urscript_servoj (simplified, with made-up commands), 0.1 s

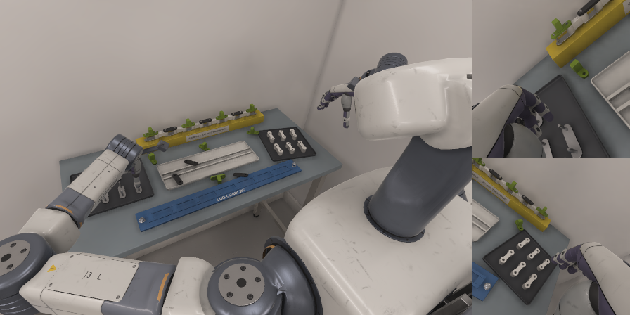R joints 44 77 -14 126 75 -92 38, 453 -360 255, 0 0 -100, 100 0 0, 96, tips 15 -12 123, 21 106 124, 4 106 125, -13 107 122, -28 104 102. L joints 76 54 -83 96 55 -59 48, 635 271 67, 0 0 -100, -100 3 0, 34, tips 15 -13 125, 16 -80 125, 6 -44 75, -10 -40 66, -21 -39 60. Torso joints 681. Base. Camera -21 321 712, 62 -41 -67, -49 -87 8
right: servoj([0.7660, 1.3435, -0.2446, 2.1915, 1.3176, -1.6051, 0.6572])
right: rq_move(0)
right: set_thumb([0.015, -0.012, 0.123])
right: set_index([0.021, 0.106, 0.124])
right: set_middle([0.004, 0.106, 0.125])
right: set_ring([-0.013, 0.107, 0.122])
right: set_little([-0.028, 0.104, 0.102])
left: servoj([1.3339, 0.9444, -1.4508, 1.6798, 0.9599, -1.0378, 0.8407])
left: rq_move(165)
left: set_thumb([0.015, -0.013, 0.125])
left: set_index([0.016, -0.080, 0.125])
left: set_middle([0.006, -0.044, 0.075])
left: set_ring([-0.010, -0.040, 0.066])
left: set_little([-0.021, -0.039, 0.060])
set_torso([0.681])
set_base([0.000, 0.000, 0.0000])

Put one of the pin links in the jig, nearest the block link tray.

right: servoj([0.7648, 1.3444, -0.2439, 2.1915, 1.3182, -1.6039, 0.6573])
left: servoj([1.3190, 0.9403, -1.4536, 1.6771, 0.9445, -1.0283, 0.8530])
left: set_little([-0.020, -0.039, 0.060])
set_base([0.000, 0.000, -0.0002])
